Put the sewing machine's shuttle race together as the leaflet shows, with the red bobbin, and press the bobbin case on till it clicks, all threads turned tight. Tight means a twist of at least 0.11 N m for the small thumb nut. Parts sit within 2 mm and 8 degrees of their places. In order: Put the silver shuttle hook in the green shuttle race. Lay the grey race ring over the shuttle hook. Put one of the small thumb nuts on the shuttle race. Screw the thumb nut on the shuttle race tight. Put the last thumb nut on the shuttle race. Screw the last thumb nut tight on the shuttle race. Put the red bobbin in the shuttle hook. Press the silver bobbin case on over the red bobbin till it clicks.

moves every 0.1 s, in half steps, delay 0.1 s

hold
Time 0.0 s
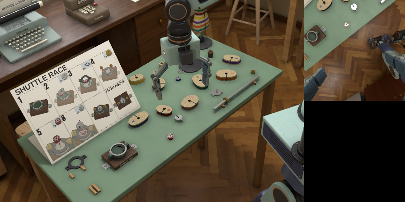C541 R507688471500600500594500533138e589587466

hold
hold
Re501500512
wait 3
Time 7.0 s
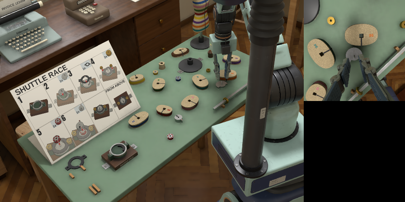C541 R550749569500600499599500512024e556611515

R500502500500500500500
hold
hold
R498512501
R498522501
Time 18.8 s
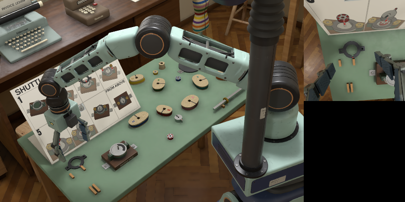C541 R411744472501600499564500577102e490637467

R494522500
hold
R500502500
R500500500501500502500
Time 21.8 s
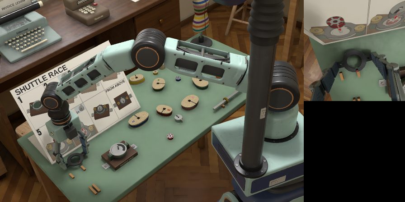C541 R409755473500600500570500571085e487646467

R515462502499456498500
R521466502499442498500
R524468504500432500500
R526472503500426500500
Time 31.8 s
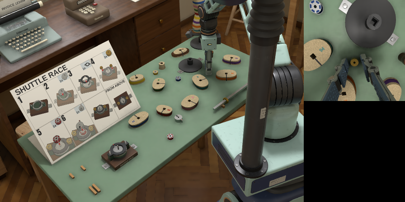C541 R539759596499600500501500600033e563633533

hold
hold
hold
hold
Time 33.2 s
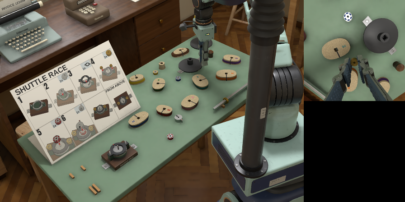C541 R533743589499600501477499597017e563620524

R427460410498438499500
R424472407498442501500
R423480405498444501500
R420486402498446501500
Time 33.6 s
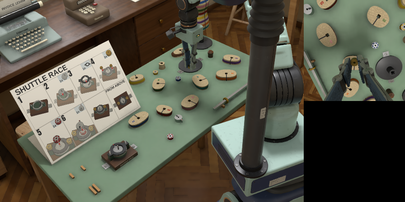C541 R518733569500600501435499576017e561609514

R420492402498448501500
R421496404498450501500
R421496404498452501500
R423498403500452500500
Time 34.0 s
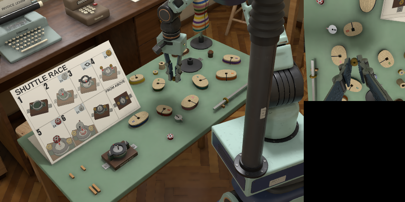C541 R499731545500600500409500541017e555605507

R423500403500452500500
R421502404498452501500
R421502404498452501500
R421502404498452501500
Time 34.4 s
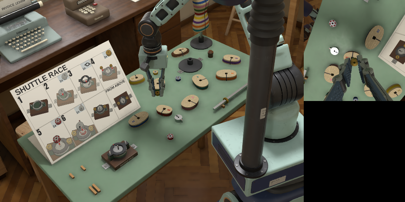C541 R482731524500600500400500506017e547604503

R420502402500452500500
R420504402500454500500
R421506404499454502500
R421508404499454502500
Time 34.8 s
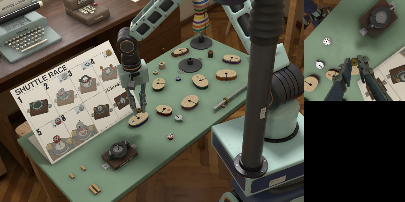C541 R465732503500600500405500470017e536607501

R423508405498454501500
R426510409500456500500
R435514418501462502500
R443518429499466502500
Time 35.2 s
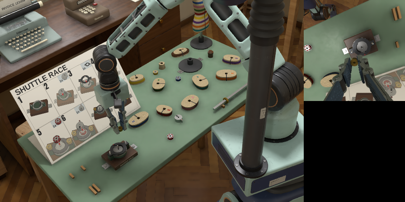C541 R451733485501600500418500443017e522614498

R458524447499474502500
R469530463500482500500
R484530480500490500500
R494526493
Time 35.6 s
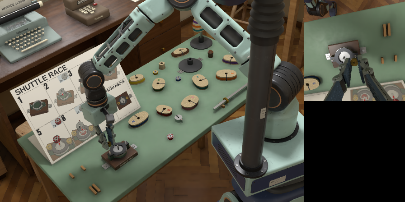C541 R441739472501600500432500427017e512621495

R500520500
R500514500
R500508500
hold
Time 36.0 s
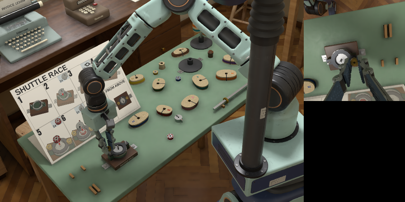C541 R441743471500600500432500427017e510624495

hold
R502504501
R503506503
R502508501
R500510500
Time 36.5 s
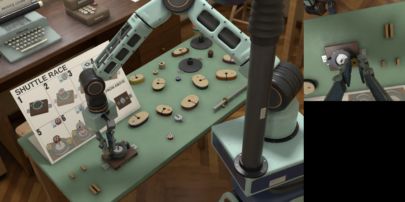C541 R441744472500600500432500427017e509624495

R500512500
R500510500
R500508500
R500508500
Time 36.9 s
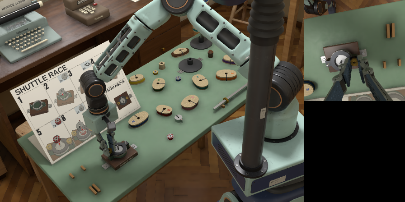C541 R441746472500600499432500427017e509625495

hold
hold
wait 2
R500502500501526502500
R501502502501554502500
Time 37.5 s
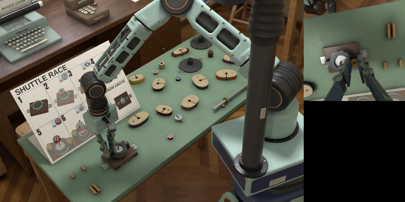C541 R441747472500600500432500427017e508626495

R501502502500584500500
R501502502500606500500
R501502502500618500500
R501502502502620499500
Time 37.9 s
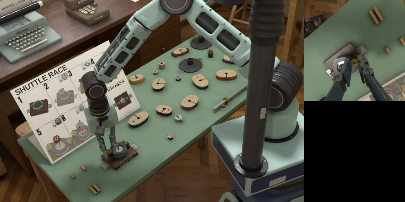C541 R441747472499600499403499476017e508622490

R501502502502620499500
R501502502502620499500
R503502503500618500500
R503502503500618500500
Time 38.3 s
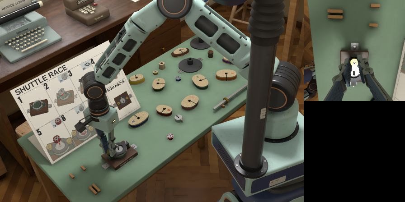C541 R441747472499600500420500561017e506619481

R503502503502618499500
R502502501502620499500
R502502501502620499500
R502502501499618498500
